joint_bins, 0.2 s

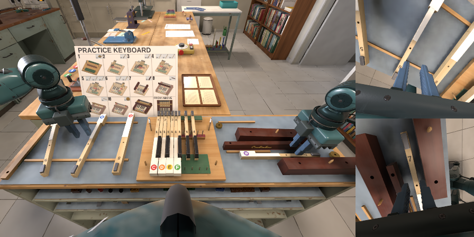R joints 102 77 -113 109 89 -78 -59, 396 -392 70, 0 0 -100, -100 0 0, 21. L joints 71 65 -69 111 84 -96 -119, 422 305 117, 1 0 -100, 29 -96 1, 23. Torso joints 357. Base. Head 0 45. Camera 111 0 488, 71 0 -70, 0 -100 0

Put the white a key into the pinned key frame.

128 128 128 128 128 128 128 49 120 133 124 126 122 137 87 53 128 128 128 128 128 128
